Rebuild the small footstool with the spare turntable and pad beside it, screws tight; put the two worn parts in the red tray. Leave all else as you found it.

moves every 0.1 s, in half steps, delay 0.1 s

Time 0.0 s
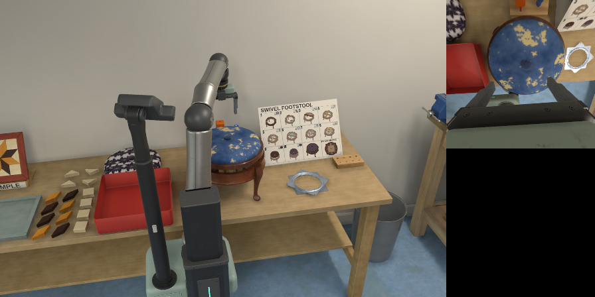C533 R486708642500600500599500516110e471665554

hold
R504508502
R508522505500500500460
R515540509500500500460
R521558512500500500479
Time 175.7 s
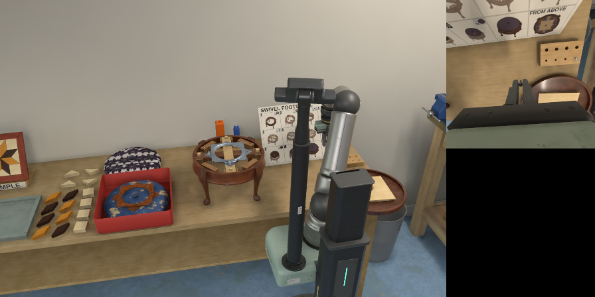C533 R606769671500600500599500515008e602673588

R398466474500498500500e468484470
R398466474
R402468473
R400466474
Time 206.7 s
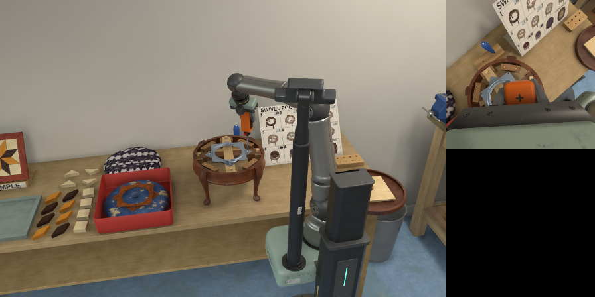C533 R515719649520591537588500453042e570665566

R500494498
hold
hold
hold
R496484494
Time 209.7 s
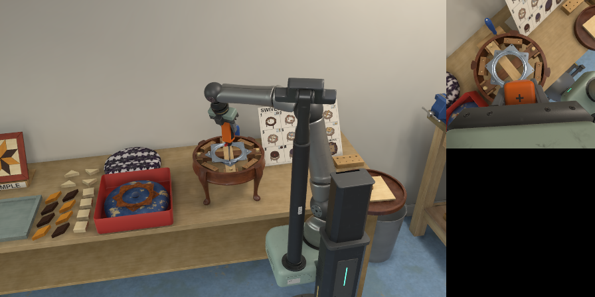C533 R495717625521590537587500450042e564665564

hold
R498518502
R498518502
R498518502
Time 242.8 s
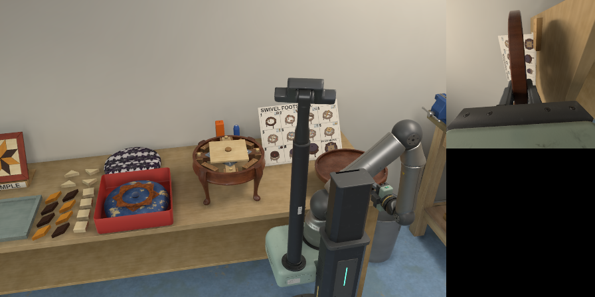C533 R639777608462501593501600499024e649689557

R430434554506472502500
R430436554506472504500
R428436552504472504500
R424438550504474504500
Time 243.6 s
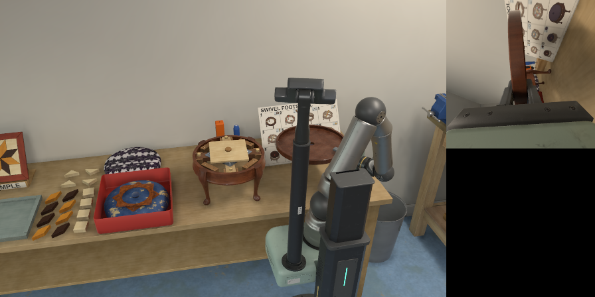C533 R605751630427502569501600499024e617670565

R406456533504476506500
R402464530504478506500
R400470524504478504500
R399476520504478504500
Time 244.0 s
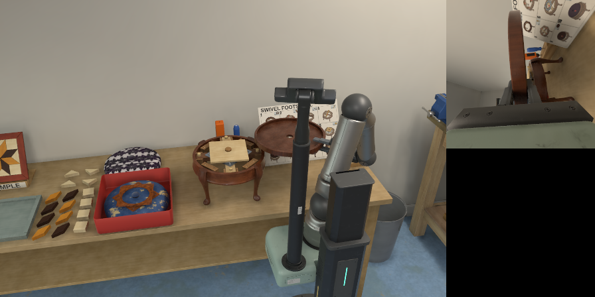C533 R583743637417502555502600499024e605666565

R397480516504478506500
R394484510502480506500
R394488504502480506500
R394492502502480506500
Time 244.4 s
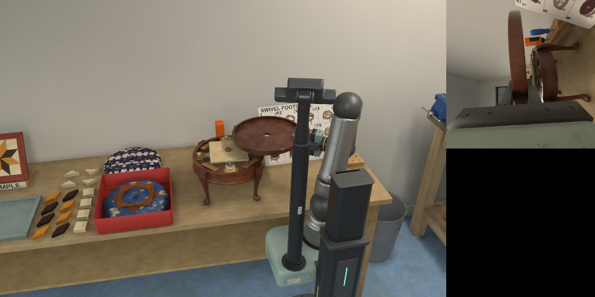C533 R560740640409502541502600499024e598665566

R396494502502480506500
R394496500502480506500
R396502498502480506500e510514545
R404514501500478506500e521522565
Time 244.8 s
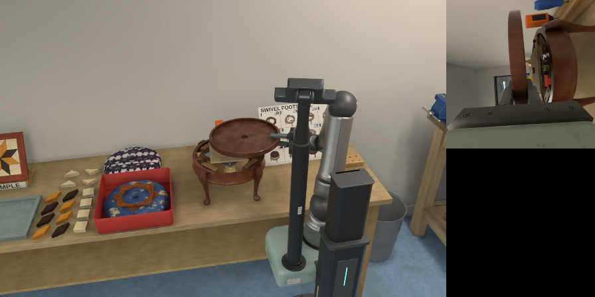C533 R536740640404503526503600500024e594665570

R418522504500480506500
R446528506501486508500
R476528504501494508500
R496518504
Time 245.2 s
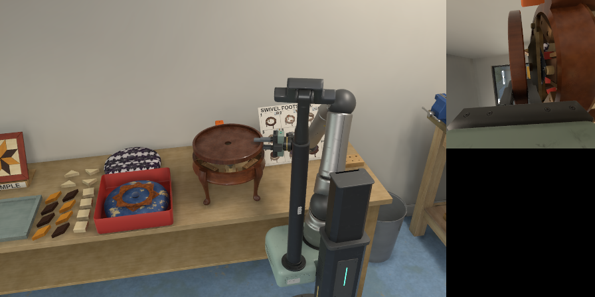C533 R520745640401502513502600499024e597669582

hold
hold
R502498502503500508500
hold
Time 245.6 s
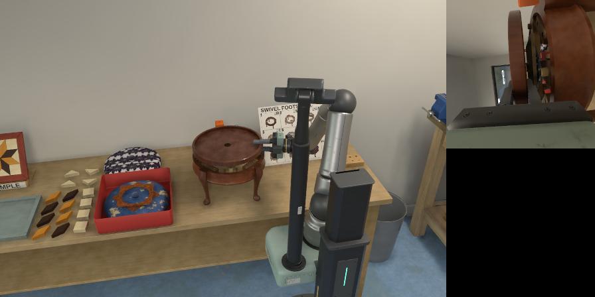C533 R520747641401502513502600500024e598671586

R500496500501500508500
R500498498
R500506500501500508500
R500516500
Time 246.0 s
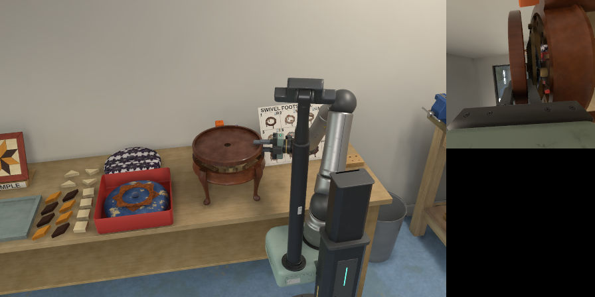C533 R520748641401501513501600500024e599672587

R500520500
R500518498500498504500
R498512500
R498504500
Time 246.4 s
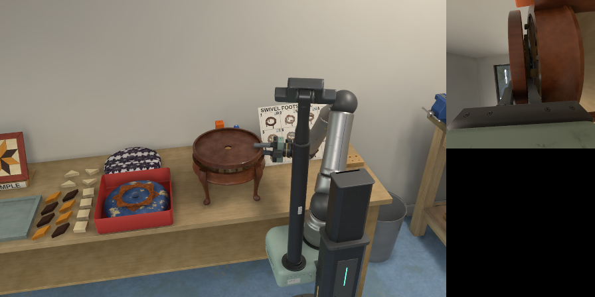C533 R521752641401500513499600500024e601675592

hold
hold
R498494500
R498494500500500500510
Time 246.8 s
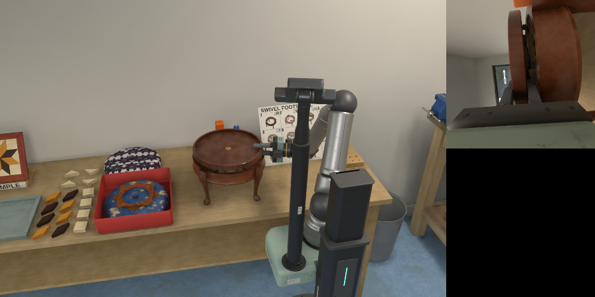C533 R521752641401500513500600500024e601675592

R498494498500500500504
R504498500
R522500498
R542500495
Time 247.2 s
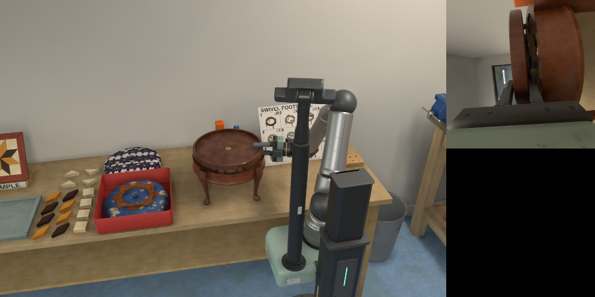C533 R521752641401501513501600500028e600674591

R558498492
R566498493
R564496499501498492500
R553494508501496482500
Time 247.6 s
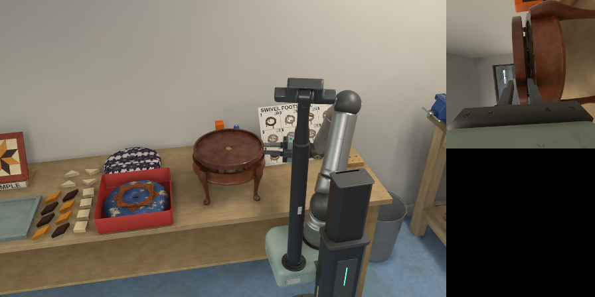C533 R534751639401501513501600500028e603673588

R535494517500496472500
R524494528501496466532
R515494537501494464500
R507494544501494464500
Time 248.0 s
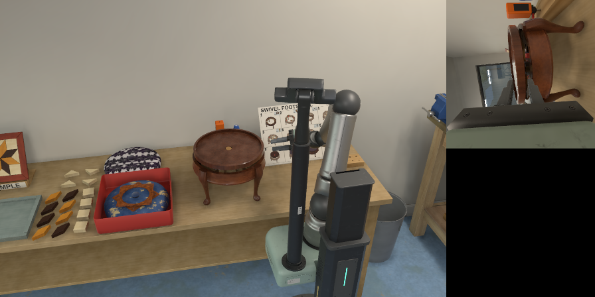C533 R541750644403523510523597501045e600669579

R504496548501494464500
R502498548499496464500
R498500550499496464500
R494500553501494464500
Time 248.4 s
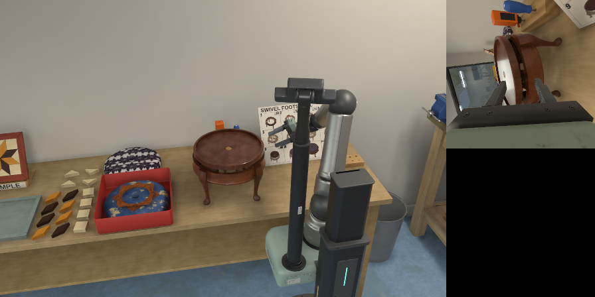C533 R542749654413548506549587502060e596668578

R492502555501494464500
R492502555501496464500
R490502557501496462500
R488504557501496462500
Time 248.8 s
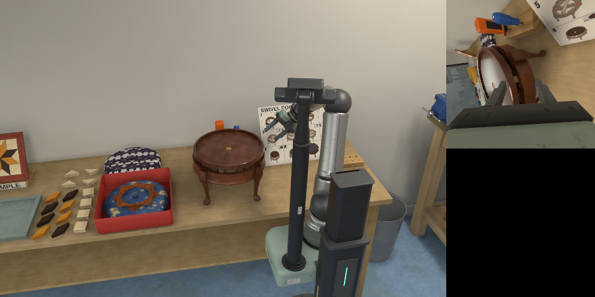C533 R541749666429571503571571505060e593669583

R486506557501496464500
R488508555501494464500
R486510555501494464500
R484510555501496464500
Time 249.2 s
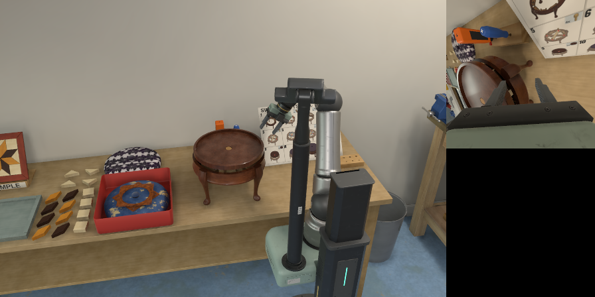C533 R538751679451587501587548509060e587673593

R484510555501496464500
R484510555501494464500
R484512555501494464500
R484514553501494464500
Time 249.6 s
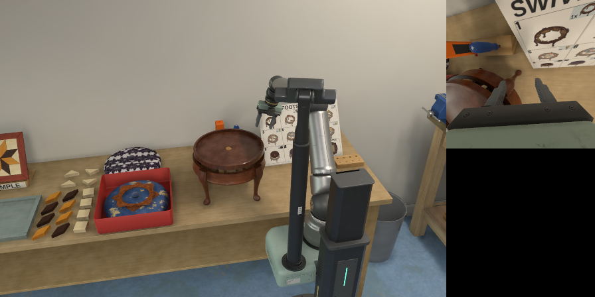C533 R535753691477597500596523513060e578681605

R486512547502496468500
R487510539502496474500
R494506521501498484500
R496504506
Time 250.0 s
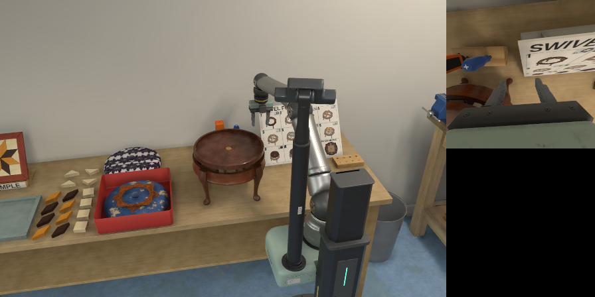C533 R532755701499600500599501516060e566693616

hold
hold
hold
hold
R500496500
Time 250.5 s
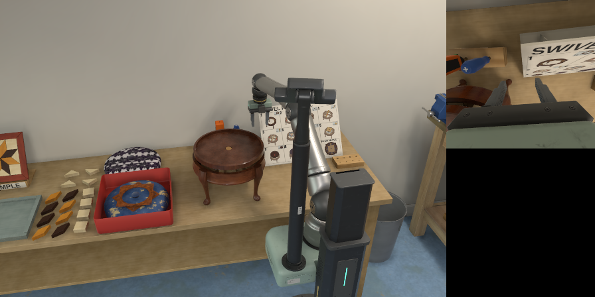C533 R531755701500600500599500516060e564695617

R500488500e504488502
R500474500e504474502
R502464500e500462500
R500454500e498458500
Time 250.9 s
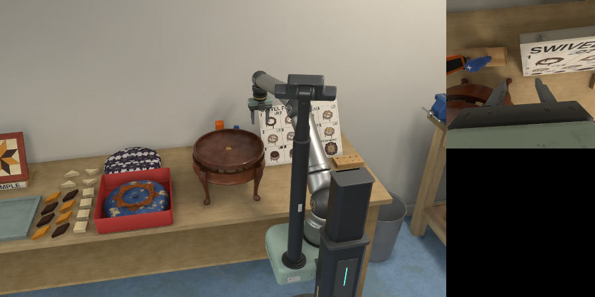C533 R532751701500600500599500516060e565692617

R500446500e500456500
R500450500e500458500
R500456500e500460500
R500462500e500460500
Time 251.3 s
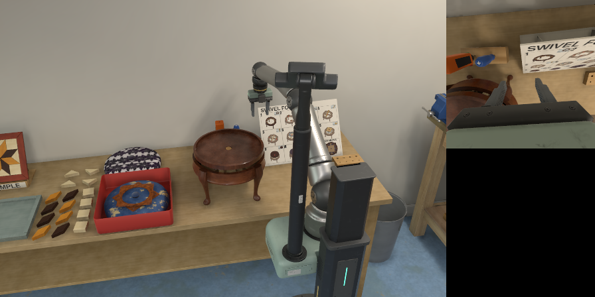C533 R532740701500600500599500516060e565683617

R500460500e500460500
R500462500e500460500
R500462500e500460500
R500460500e500460500
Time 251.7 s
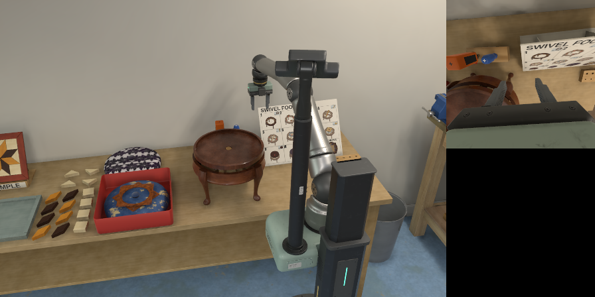C533 R532732701500600500599500516060e565674617

R500458500e500460500
R500462500e500460500
R500462500e500460500
R500464500e500460500
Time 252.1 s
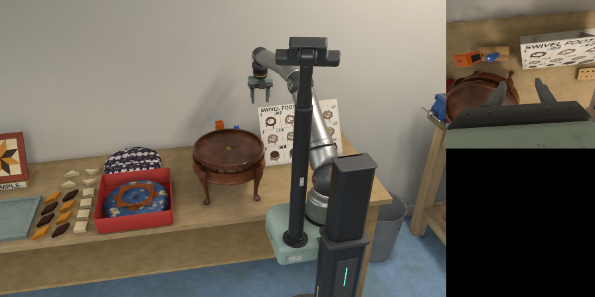C533 R532723701500600500599500516060e565665617

R500472500e500460500
R500484500e500474500
Re500492500
hold
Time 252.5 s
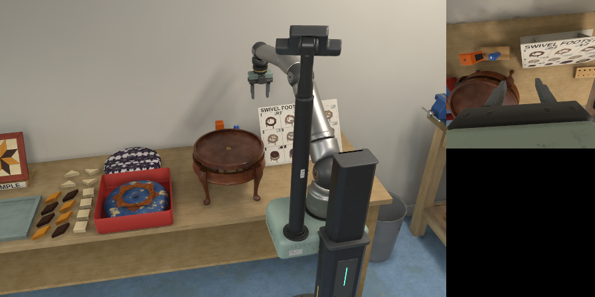C533 R532718701500600500599500516060e565657617

R500500500
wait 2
B501502500
B501507500
B500513500
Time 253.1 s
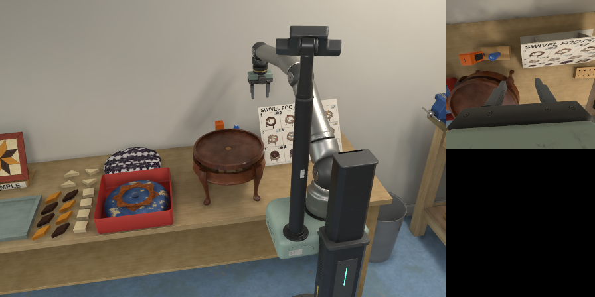C533 R531718701500600500599500516060e565657617

R498498498 B500520500
B501527500
B501533500
B501539500
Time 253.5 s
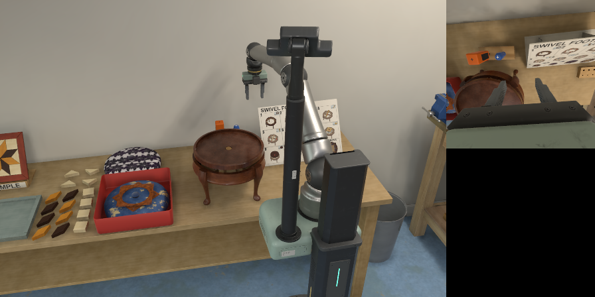C533 R523718700500600500599500516060e556657616

B501544500
B501549500
B502554500
B501558499
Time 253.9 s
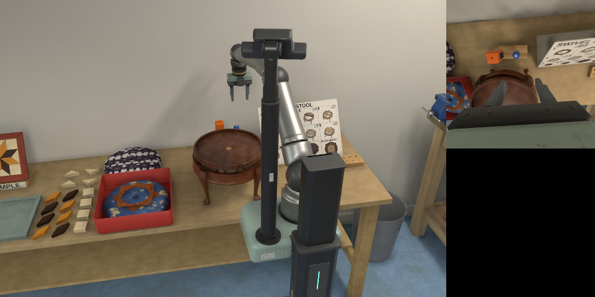C533 R504718697500600500599500516060e538657613

B501562499
B502565500
B502568500
B502570500
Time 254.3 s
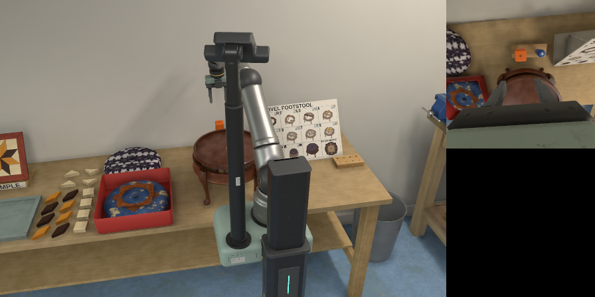C533 R478718694500600500599500516060e511657609

B501571500
B501572500
B502572500
B502571499
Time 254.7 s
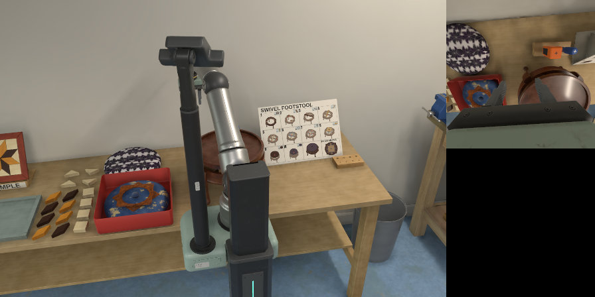C533 R447718689500600500599500516060e480657605

B502569499
B502568500
B501565500
B501562500
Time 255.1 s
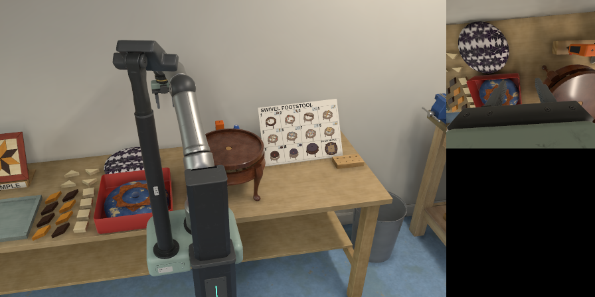C533 R416718685500600500599500516060e450657600

B502558500
B501554500
B501549500
B501544500
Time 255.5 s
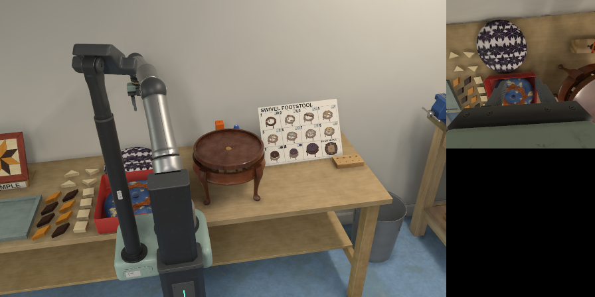C533 R391718681500600500599500516060e424657597

B501538500
B501532500
B500526499
B500520499
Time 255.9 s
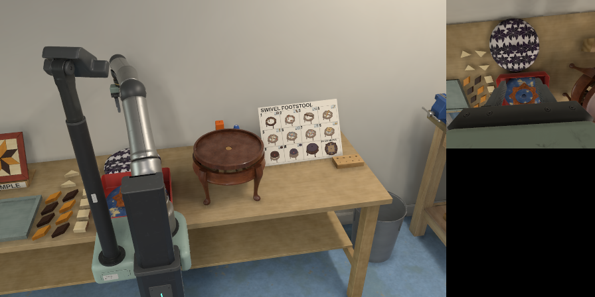C533 R374718678500600500599500516060e407657594

B501513500
B501506501
hold
hold
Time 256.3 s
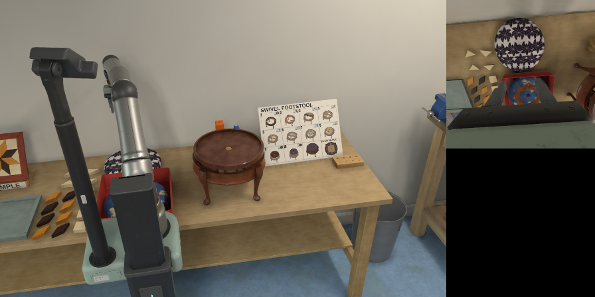C533 R367718678500600500599500516060e401657593

hold
hold
hold
R500522506
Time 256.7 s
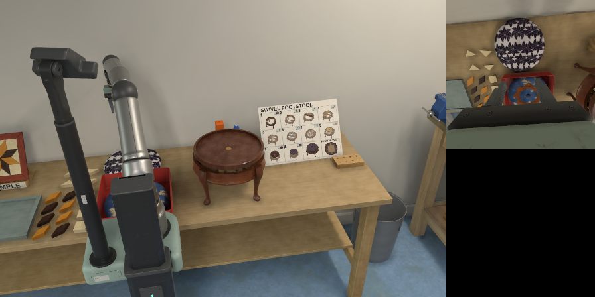C533 R368718678500600500599500516060e401657593

R499546512
R497574518
R496592522
R496604524
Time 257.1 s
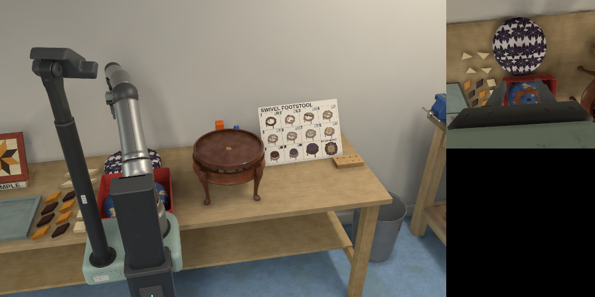C533 R367730681500600500599500516060e400661596

R496606526
R498604526
R498604524
R496604524
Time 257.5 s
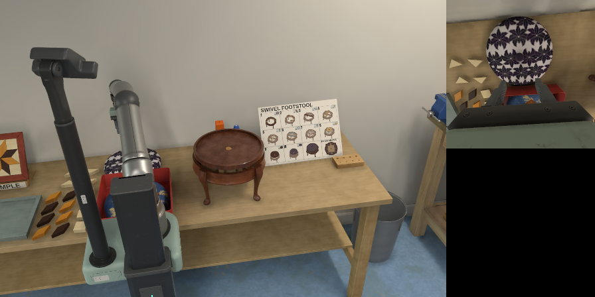C533 R367753686500600499599500516060e398672603

R496604524
R498604520
R499598516502498500500
R499578510
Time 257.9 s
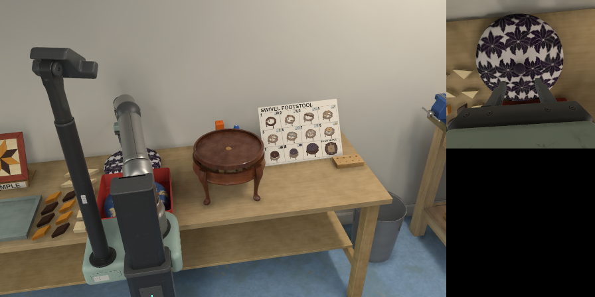C533 R366776691500600500599500516060e396687610

R500554504
R500526500500500500500
hold
hold
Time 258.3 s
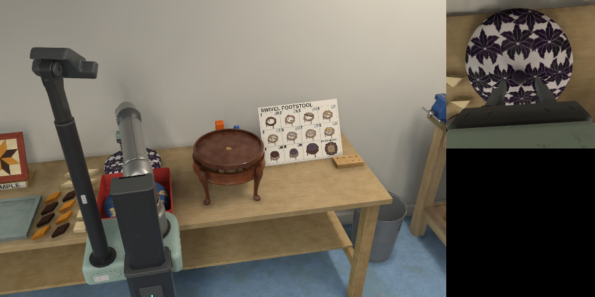C533 R366786692500600500599500517060e395695613

R500500500
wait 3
R502500502
hold
R500500500
hold
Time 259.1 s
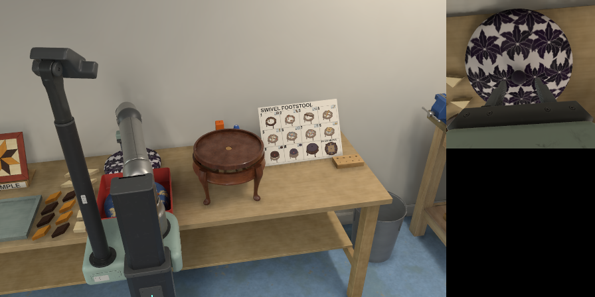C533 R366786692500600500599500517060e395695613

hold
R496514502
R492530505
R494536502
R498530500
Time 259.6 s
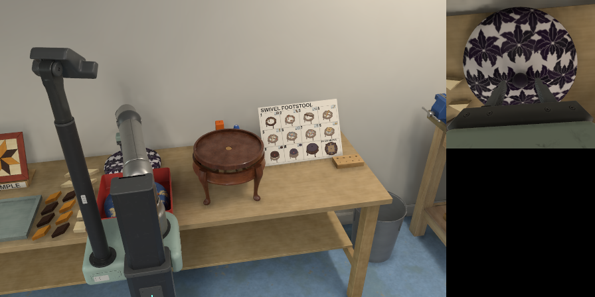C533 R365790693500600500599500517060e394698613

R500518500
hold
hold
R500500500500500500460
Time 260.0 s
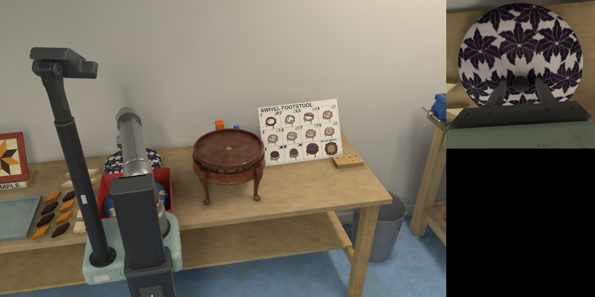C533 R365793693500600500599500517060e394701614

R498500500500500500460
R498500500500500500460
R500500500500500500490
R500500500500500500490
R500500500500500500490
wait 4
R502478500
